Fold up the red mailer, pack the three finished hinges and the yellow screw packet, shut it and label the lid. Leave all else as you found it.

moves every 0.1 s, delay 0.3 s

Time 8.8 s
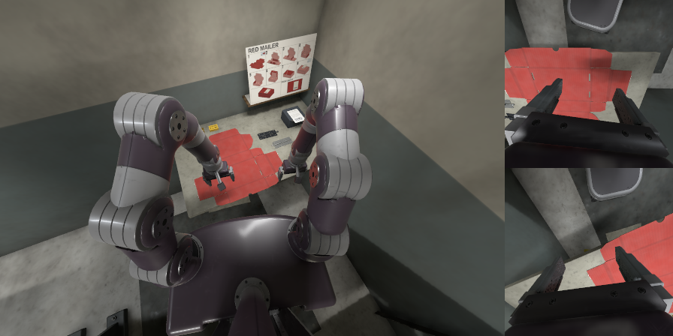C559 R542686348500600500401500486094e541563330 L462677344505599512404508474094e454559311

L444535541517473515500e495542527
Re500498500 L438532523513474518500e495542521
L441528506507477518500e495537516
Re500499500 L452522496503482516500e496530511
L467514492502487512500
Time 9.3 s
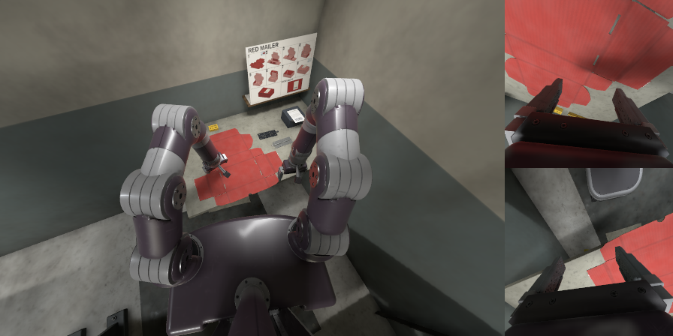C559 R542686347500600500401500486094e541563330 L442696372480590540423511437094e451582327

L483507493501493506500
hold
hold
hold
L499501499500500501500
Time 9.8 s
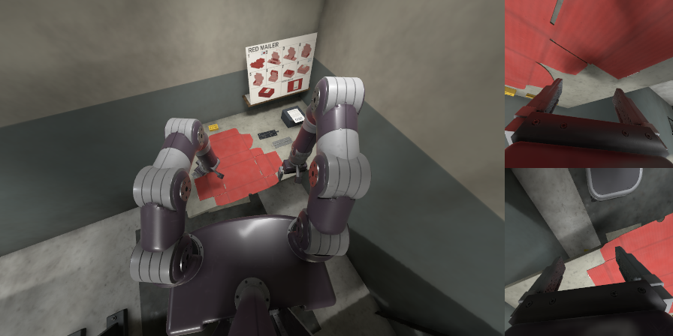C559 R542686347500600500401500486094e541562330 L424704371454581535440500420094e450591331

hold
R499501502501500500500
R495505514504501500500
R488512537509503501500
R479520563516505502500 L500501500
